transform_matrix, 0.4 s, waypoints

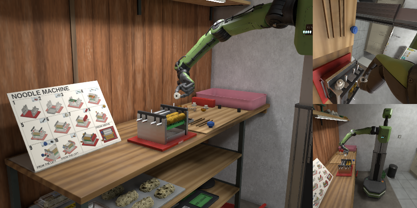R 269 -556 182, 90 18 -39, -29 93 -25, 7, tips 15 30 124, 16 60 125, 7 44 63, -10 42 56. Base. Camera 1316 514 469, -63 -75 -22, -77 64 0
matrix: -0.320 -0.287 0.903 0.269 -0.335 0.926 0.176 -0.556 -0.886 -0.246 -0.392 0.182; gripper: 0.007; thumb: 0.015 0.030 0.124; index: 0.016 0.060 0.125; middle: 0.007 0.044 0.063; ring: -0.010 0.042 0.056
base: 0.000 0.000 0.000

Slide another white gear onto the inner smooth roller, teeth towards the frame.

matrix: -0.349 -0.212 0.913 0.274 -0.452 0.891 0.034 -0.552 -0.821 -0.401 -0.407 0.135; gripper: 0.000; thumb: 0.017 0.047 0.119; index: 0.019 0.043 0.119; ring: -0.010 0.041 0.057
